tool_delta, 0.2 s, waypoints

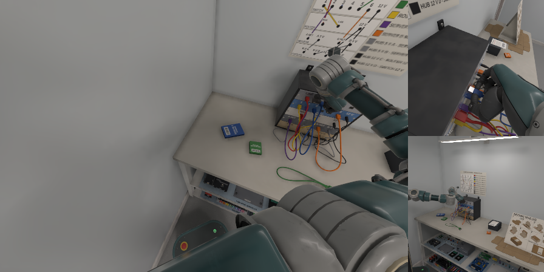R 484 418 453, 8 91 40, 94 6 -33, 3, tips 18 33 107, 19 57 109, 7 46 63, -10 43 55, -22 42 50. Base. Camera 633, 0 82 58, 100 0 0

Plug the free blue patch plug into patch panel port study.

R504501501499500502497t501513493i502487492m500500499r500500500l501500501
